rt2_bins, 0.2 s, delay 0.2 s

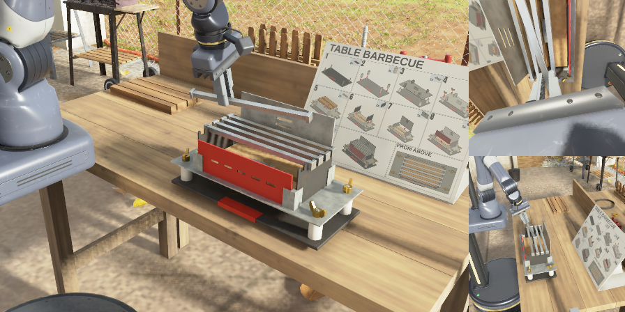R 296 -365 232, 26 0 -96, -95 -15 -26, 11. Base. Camera -437 -985 582, 69 56 -45, 64 -77 2

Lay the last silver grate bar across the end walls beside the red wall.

0 123 122 110 130 128 119 255 128 128 128
